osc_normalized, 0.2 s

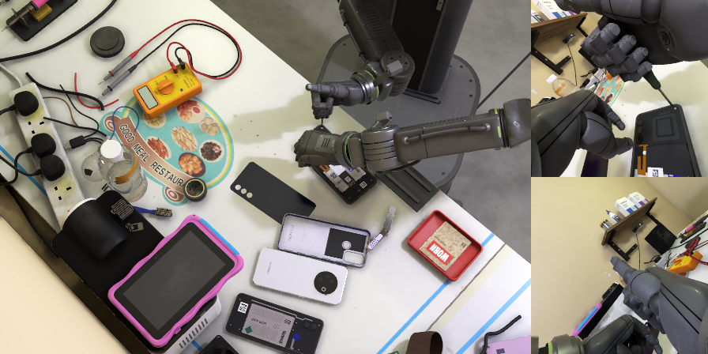R 433 -95 136, 99 -3 10, -5 -99 14, 0, tips 59 78 67, 19 36 49, 5 34 43, -10 33 39, -23 30 41. L 455 -98 38, 0 -21 -98, 0 98 -21, 6, tips 12 -26 105, 13 -52 105, 5 -37 62, -8 -34 56, -18 -33 50. Base. Camera 1045 67 1380, -36 -16 -92, -34 94 -3

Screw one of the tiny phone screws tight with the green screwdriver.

[-0.002, 0.004, 0.000, 0.000, 0.000, 0.000, 1.00, 0.000, 0.000, 0.000, 0.000, 0.000, 0.000, 0.000, 0.000, 0.000, 0.000, 0.000, 0.000, 0.000, 0.000, 0.000, 0.000, 0.000, 0.000, 0.000, 0.000, 0.000, 0.85, 0.000, 0.000, 0.000, 0.000, 0.000, 0.000, 0.000, 0.000, 0.000, 0.000, 0.000, 0.000, 0.000, 0.000, 0.000, 0.000, 0.000, 0.000]
